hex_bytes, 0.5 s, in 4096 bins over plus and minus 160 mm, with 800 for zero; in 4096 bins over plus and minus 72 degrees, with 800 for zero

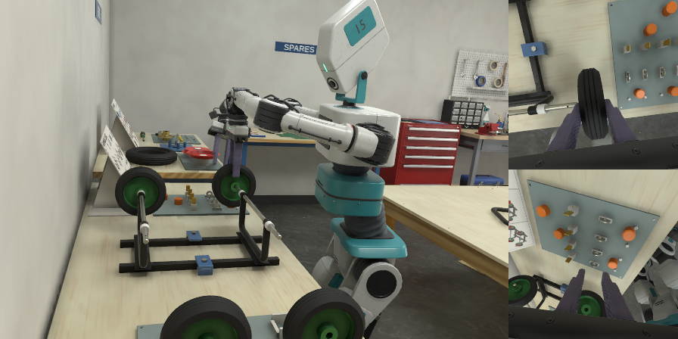R -109 375 1745, -4 82 -57, 92 25 30, 34. L -43 352 1512, 0 100 0, -28 0 96, 44. Base. Camera 533, 2 22 98, 100 -8 0

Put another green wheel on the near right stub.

800800800800800800BCE8106EB7F7800800800BC7800800800
